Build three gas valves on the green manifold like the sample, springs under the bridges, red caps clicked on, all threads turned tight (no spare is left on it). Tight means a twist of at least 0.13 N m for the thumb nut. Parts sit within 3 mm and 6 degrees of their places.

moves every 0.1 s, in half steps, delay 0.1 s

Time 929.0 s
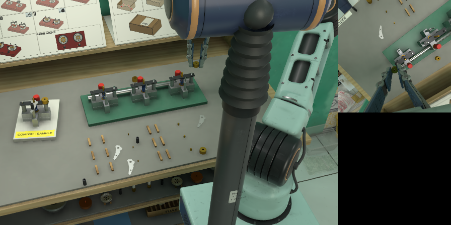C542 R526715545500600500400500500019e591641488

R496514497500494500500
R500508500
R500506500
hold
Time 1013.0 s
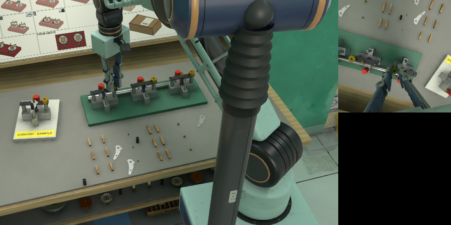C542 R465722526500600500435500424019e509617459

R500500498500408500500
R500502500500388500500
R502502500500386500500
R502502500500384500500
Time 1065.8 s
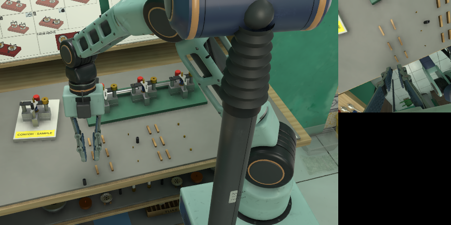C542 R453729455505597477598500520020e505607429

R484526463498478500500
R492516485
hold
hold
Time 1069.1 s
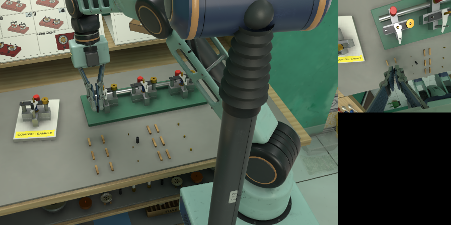C542 R457714501508597477595500530005e502618451

R511484593
R509494577
R507506554
R503510529
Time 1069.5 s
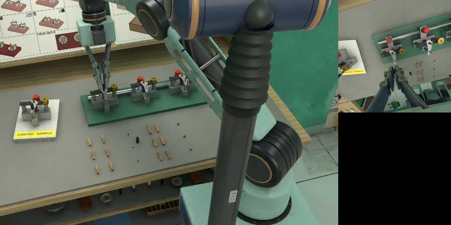C542 R459713518508597477595500530005e501627462

R501512508
R498508500
R498504498
R500502500
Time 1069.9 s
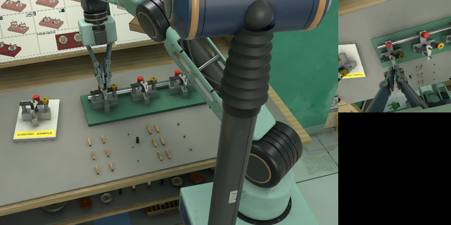C542 R459715519508597477595500530005e501628463

hold
hold
R500504500
R500510498
R500520498
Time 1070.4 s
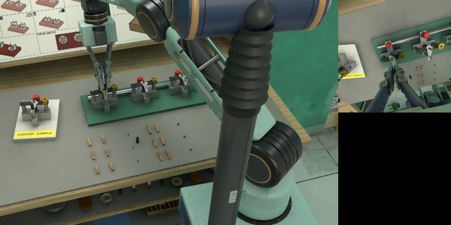C542 R459716519508597477595500530005e501628463

R500526500
R500524500
R500524500
R500510500
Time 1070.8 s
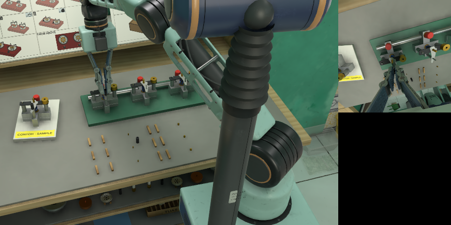C542 R459721519508597477595500530006e500629464

hold
R500500500500500500506
hold
hold
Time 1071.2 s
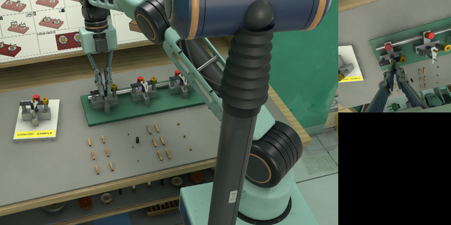C542 R459721519508597477595500530008e500629464

hold
R500500500500500500510
R500500500500500500508
hold
hold
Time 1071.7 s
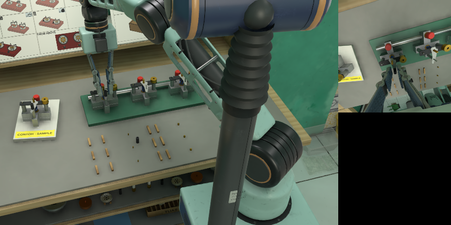C542 R459721519508597477595500530016e500629464

R500490500
R500470500
R513456484500500500504
R535458459
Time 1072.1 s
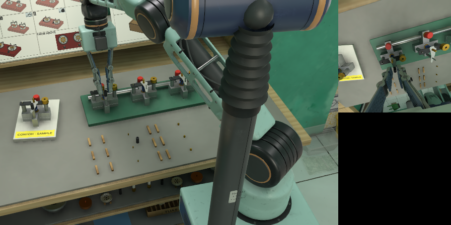C542 R459717518507597477595500530016e502626462

R553474438e530428442
R559500429
R559522427
R558536431
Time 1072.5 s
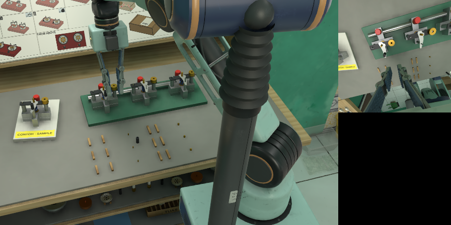C542 R471713504507597477595500530020e509611450

R555550436
R548562445
R535564459
R519558475
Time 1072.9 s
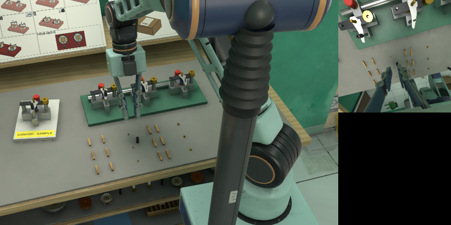C542 R482725491507597477595500530020e513607446

R508544489
R503522496
R500508500
hold
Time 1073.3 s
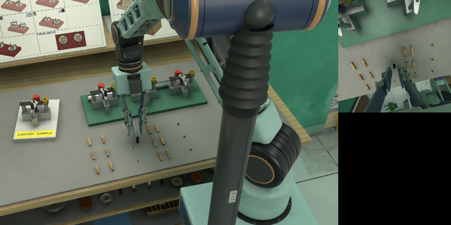C542 R484733489507597477595500530020e511608447

hold
hold
R502516500
R500530500
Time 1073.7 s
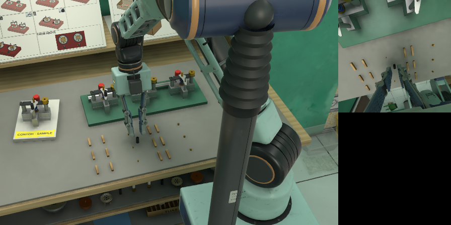C542 R483734489507597477595500530020e511609447

R500530500
R500520500
R500510500
hold
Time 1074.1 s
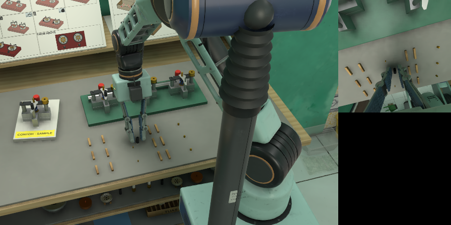C542 R484739489508597477595500530020e509611449

hold
R500500500500500500487
hold
hold
hold
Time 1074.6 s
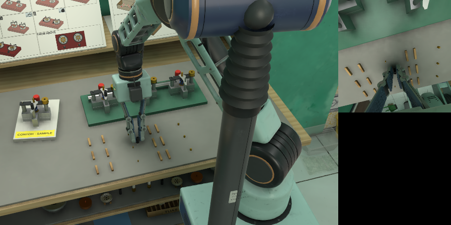C542 R484739489508597477595500530007e509611450

hold
hold
R500490500500500500497
R500472502
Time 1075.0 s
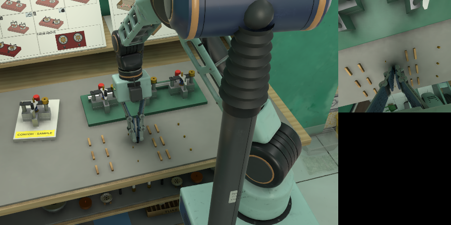C542 R484739489508597477595500530006e509611449

R501454516
R505442543e513492498
R509440564e509500510
R510444573
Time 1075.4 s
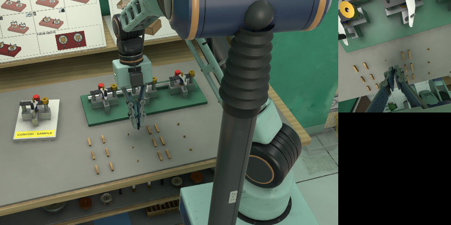C542 R484728495507597477595500530005e511609448

R511448577
R511452581
R511460581
R512464583
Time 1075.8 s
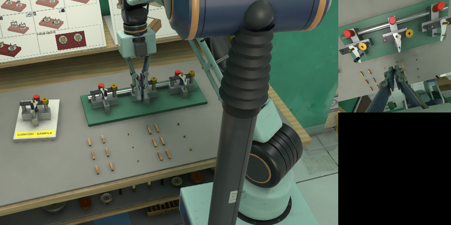C542 R487716515508597477595500530005e513613457

R512474575
R509492556
R504506535
R502512514
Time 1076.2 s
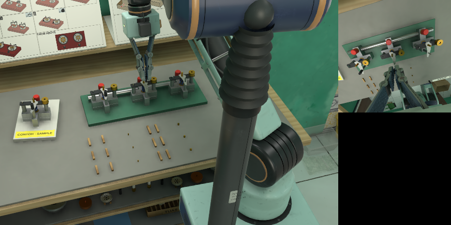C542 R489713528508597476595500530005e513620466

R500510502
R498508500
hold
hold
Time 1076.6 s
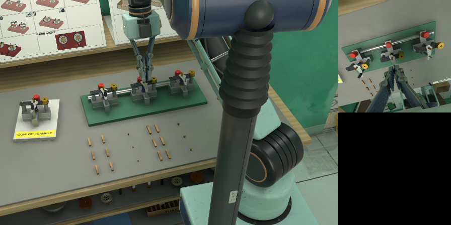C542 R489715528508597477595500530005e512620466

hold
R500504500
R500510500
R500518500
R500524500
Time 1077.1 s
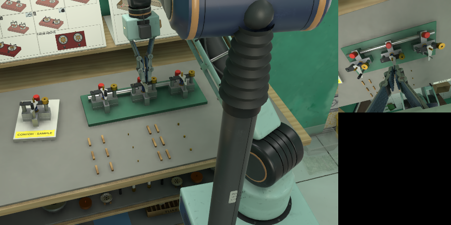C542 R489716528508597477595500530005e512621466

R500522500
R500526500
hold
hold
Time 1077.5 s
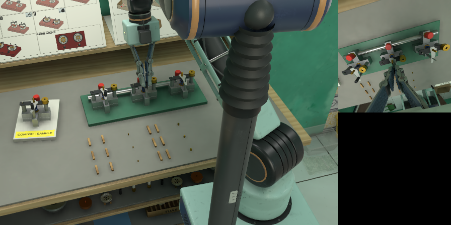C542 R489721528508597476595499530006e512622467

R500500500502500502506
R500500500
R500500500500500500500
hold
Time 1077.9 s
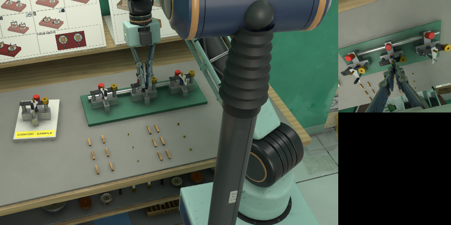C542 R489721528507597477595500530007e512621467

hold
R500500500500500500510
R500500500500500500508
hold
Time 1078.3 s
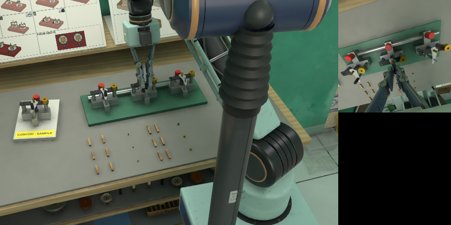C542 R489721528507597477595500530018e512622467

hold
R500486500
R500460500
R518454487500500500504
